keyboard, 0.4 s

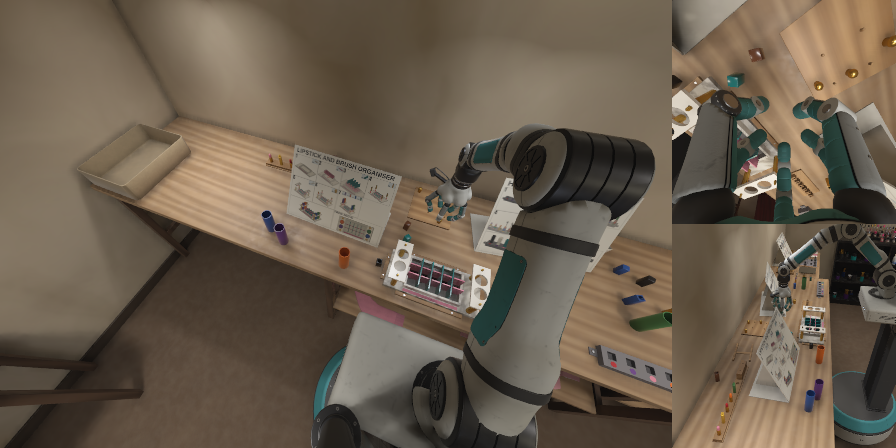R 386 710 526, 0 100 0, 95 0 -31, 53, tips 0 -42 147, 29 -10 147, 18 25 147, -18 25 147, -30 -10 147. Base. Camera 1676, 0 83 55, 100 0 0

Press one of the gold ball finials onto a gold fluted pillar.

> d37 f3 w41 x17 thumb 0 10 0 index 0 1 0 ring -1 0 0 little 1 -1 0
